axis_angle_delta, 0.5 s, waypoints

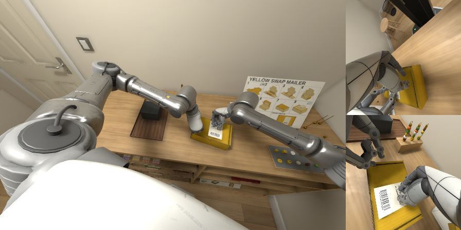R 564 -37 90, -25 -17 -95, 60 74 -29, 11, tips 16 37 134, 25 64 136, 7 64 135, -11 65 131. L 496 72 110, 54 -10 -84, 71 59 39, 7, tips 16 -34 134, 17 -67 135, 7 -47 80, -11 -43 71. Base. Head 26 52. Camera 121 34 666, 55 27 -79, 44 -90 0

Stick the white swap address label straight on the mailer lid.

right position: -1.4 -0.3 -0.6; rotation: -0.15 0.99 -0.06 0.5; gripper: 1.9; thumb: 0.0 0.0 0.0; index: 0.1 0.5 0.1; middle: 0.1 1.3 0.5; ring: 0.0 0.0 0.0
left position: 1.5 0.2 -3.0; rotation: -0.70 0.61 0.38 10.7; thumb: 0.0 0.0 0.0; index: 0.0 0.0 0.0; middle: 0.0 0.0 -0.1; ring: 0.0 -0.1 -0.1
base: 0.0 0.0 0.0
